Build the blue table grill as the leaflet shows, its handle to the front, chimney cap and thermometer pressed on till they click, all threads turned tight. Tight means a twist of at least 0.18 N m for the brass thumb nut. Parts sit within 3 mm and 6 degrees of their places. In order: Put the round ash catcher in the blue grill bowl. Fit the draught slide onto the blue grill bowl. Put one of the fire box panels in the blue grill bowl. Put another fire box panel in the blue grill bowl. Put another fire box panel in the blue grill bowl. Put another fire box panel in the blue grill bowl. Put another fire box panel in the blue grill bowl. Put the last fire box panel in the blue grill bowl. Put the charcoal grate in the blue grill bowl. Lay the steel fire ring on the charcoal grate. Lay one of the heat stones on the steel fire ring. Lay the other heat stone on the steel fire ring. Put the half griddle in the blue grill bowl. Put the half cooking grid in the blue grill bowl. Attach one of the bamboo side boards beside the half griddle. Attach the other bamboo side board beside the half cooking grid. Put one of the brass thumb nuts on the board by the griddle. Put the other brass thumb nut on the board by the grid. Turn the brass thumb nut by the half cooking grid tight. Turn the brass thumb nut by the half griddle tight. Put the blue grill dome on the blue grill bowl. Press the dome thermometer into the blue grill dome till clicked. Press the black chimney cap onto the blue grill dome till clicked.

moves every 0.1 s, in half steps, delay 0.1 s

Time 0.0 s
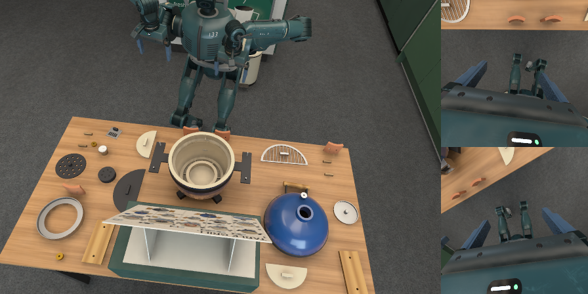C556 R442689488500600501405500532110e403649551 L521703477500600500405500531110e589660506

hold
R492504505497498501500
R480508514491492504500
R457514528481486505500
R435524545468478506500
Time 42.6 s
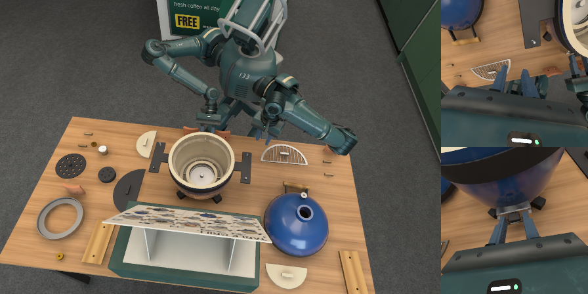C556 R498757428493559419400500509033e440688494 L555722409501600501414500551030e622698396

R500496523502500501500 L446504512500526500500
R498490531 L426504518500538500500
R483484532505504499500 L408506524500546500500
R464480529510510499500 L403508530499550502500e404452477
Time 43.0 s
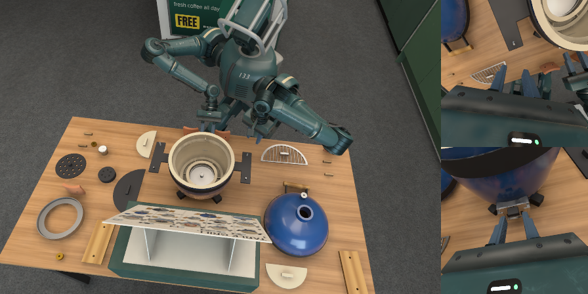C556 R498756434492560420400500509033e438686498 L541723412501600501428500570033e606689390

R435476522517518499500 L416516538499548502500e411460486
R412470517524524496500 L433526549499546502500e422474490
R409468527527528493500 L454540561500544500500
R420466547527530493500 L473550572500540500500
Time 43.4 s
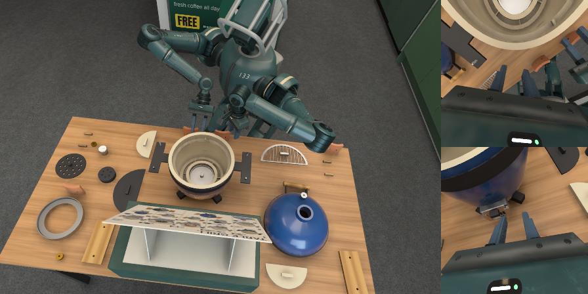C556 R484750438484569430402500522033e435678509 L525726420501600500455500589033e591683387

R432464574527530490500 L481560577501540503500
R447468596528530489500 L485564580502540501500
R457468607528530489500e498480604 L487560576500536500500e422498505
R458468612527530486500e501490610 L489552565500532500500e427498509
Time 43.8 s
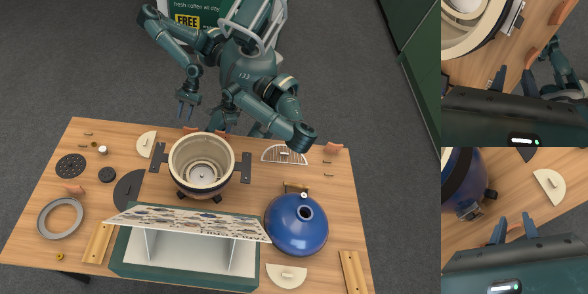C556 R468742456476585452411500546033e432669536 L520741439501600500488500599033e571682387

R460468613525532485500 L493538547502522501500
R460468613525532485500 L494524529502514501500
R463466611525530482500 L497510512
R462464613523530481500
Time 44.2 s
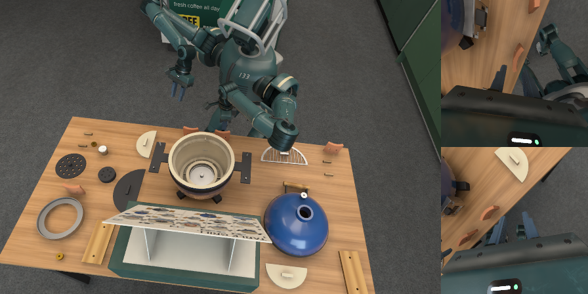C556 R461735477478593471422501563033e432672555 L518748447500600500502500600033e563683388

R462464613523530481500e514552597 L500500500500500500500
R464466609521530480500e519556581
R466468603520530479500e518560571
R469472594519526481500
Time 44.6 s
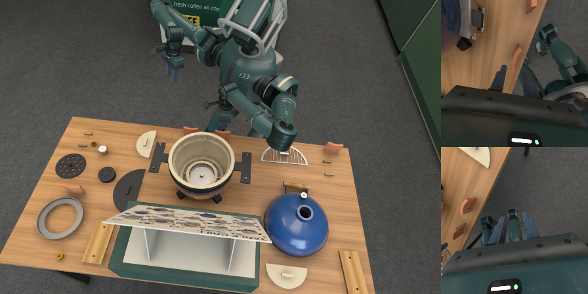C556 R453727501489599490438501578033e435684577 L518748448500600500503500600033e562683388

R478478568514518488500
R484486542510512492500
R492494521
hold
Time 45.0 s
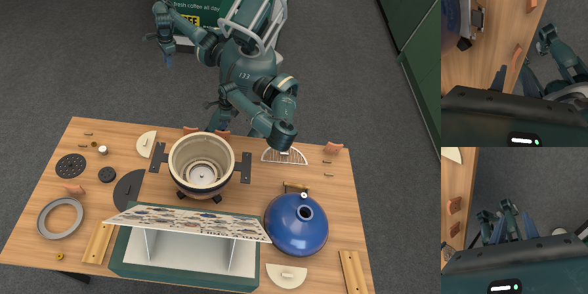C556 R448722517500600499449501586033e437694586 L518748448500600500503500600033e562683388

R499500502
hold
L500502500
L500510500
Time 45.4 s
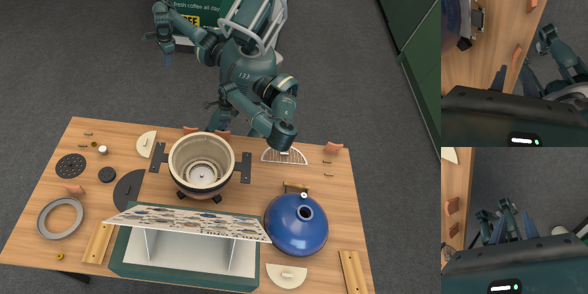C556 R448722518500600500450500587033e437694586 L518748448500600500503500600033e562683388

L498522499500502500500
L498536499500504500500
L498548499500504500500
L498550499
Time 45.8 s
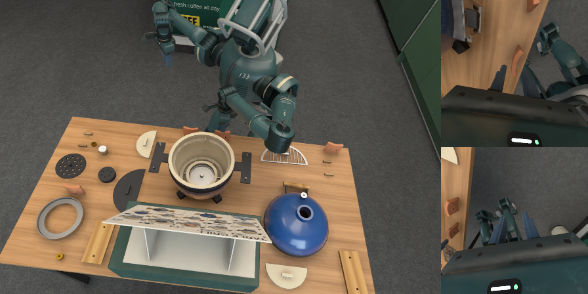C556 R448722518500600500450500587033e437694586 L518754448500600500505500600033e560686387

L499544497
L500532500e495508497
L500520500e495502501
Le497504501
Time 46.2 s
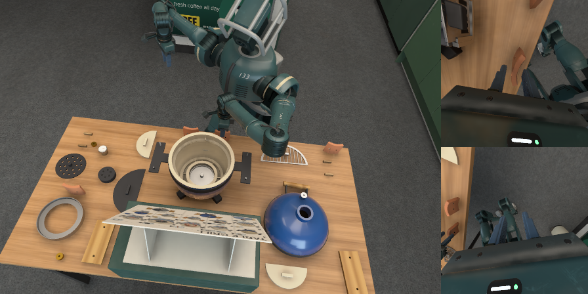C556 R448722518500600500450500587033e437694586 L518763448500600500505500600033e558691387

hold
hold
L500500500500500500467
hold
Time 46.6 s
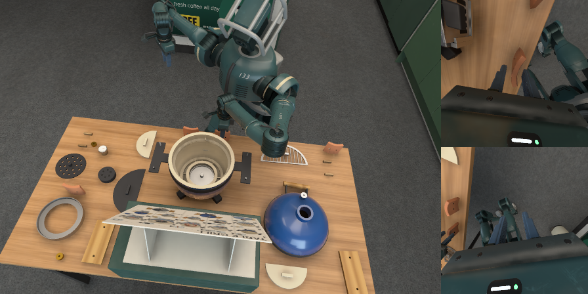C556 R448722518500600500450500587033e437694586 L518763448500600500505500600031e558691387

hold
hold
hold
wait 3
L500494500
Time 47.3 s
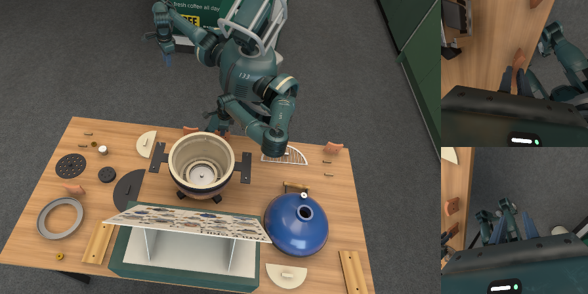C556 R448722518500600500450500587033e437694586 L518764447500600500505500600012e558691387

L500488500
L501476498
L500462496500498500500
L498442487500494500500
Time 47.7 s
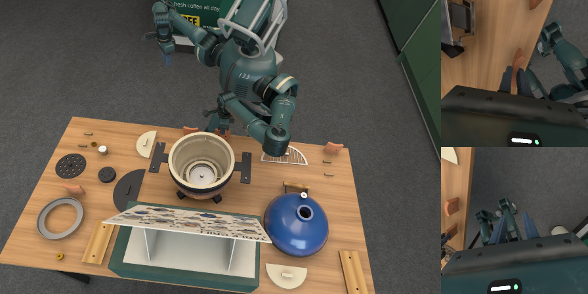C556 R448722518500600500450500587033e437694586 L518760447500600500505500600012e559690387

L497426477500490500500
L497410466500486500500e551460505
L496398456499482497500e554458507
L496392453499480497500e549466508
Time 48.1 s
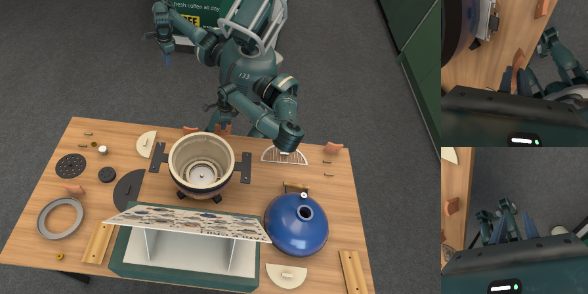C556 R448722518500600500450500587033e437694586 L517739440501600500494500600012e570681388

L495390450500478500500e542470511
L496392449500478500500e532472512
L494402448499478497500e522474511
L492420439499474497500e516482508
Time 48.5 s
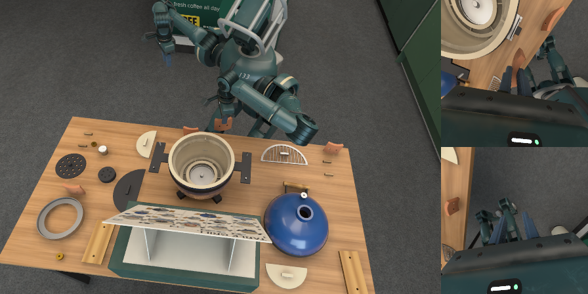C556 R448722518500600500450500587033e437694586 L516715428502600501478500597012e578675390

L493444430499470497500e517494503
L492472416501466498500e517506499
L490490405501462498500e515512495
L489502395501456498500e511514493
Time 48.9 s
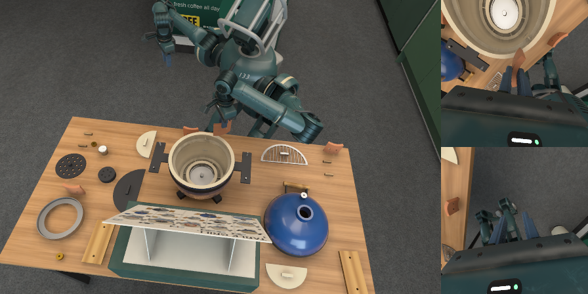C556 R448722518500600500450500587033e437695586 L514708410503600503453499588012e581675390

L487510390501452498500e510500499
L489522395501454498500e504500500
L489534402498460499500e499512495
L491556422498468499500e500526488
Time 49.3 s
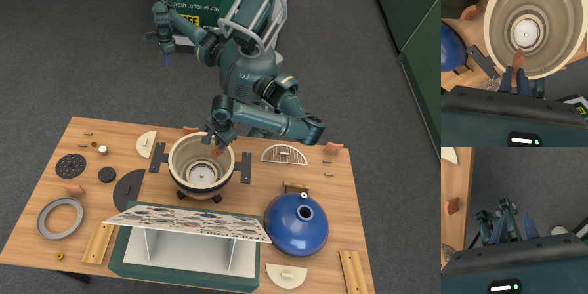C556 R448722518500600500450500587033e437694586 L512711390504600505429499570012e582676389

L493576442500476500500e499532486
L495588466500486500500e504534486
L496590484500494500500e506534487
L499584495500498500500e506530490
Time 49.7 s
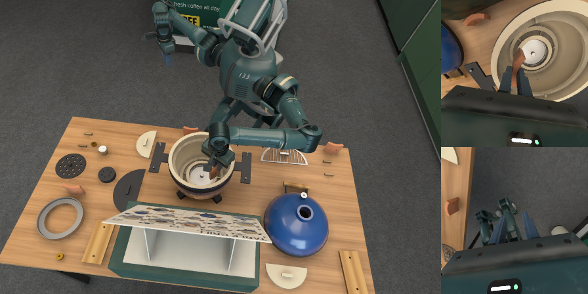C556 R448722518500600500450500587033e437694586 L511728379504600505419500558012e582682387

L500572500
L499550502
L500528500
L500512500
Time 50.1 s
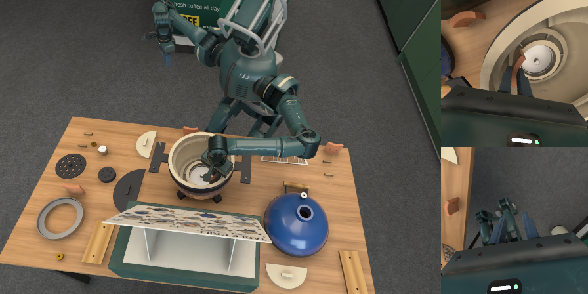C556 R448722518500600500450500587033e437694586 L511742379504600505419500558012e583688385

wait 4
L500500500
L500504500
L500508500499498497500
L501508503
